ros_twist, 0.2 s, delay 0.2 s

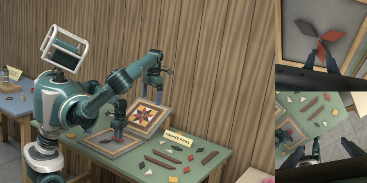R 382 -292 401, 0 0 -100, 0 -100 0, 110. L 387 11 48, 0 0 -100, 93 36 0, 29. Base. Camera -456 -1486 923, 51 80 -32, 86 -51 8

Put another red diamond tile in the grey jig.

right_twist: {linear: {x: 0.000, y: 0.000, z: 0.000}, angular: {x: 0.00, y: 0.00, z: 0.00}}
right_gripper: {position: 0.110}
left_twist: {linear: {x: 0.001, y: 0.000, z: -0.025}, angular: {x: 0.00, y: 0.00, z: 0.00}}
left_gripper: {position: 0.026}
cmd_vel: {linear: {x: 0.000, y: 0.000}, angular: {z: 0.00}}
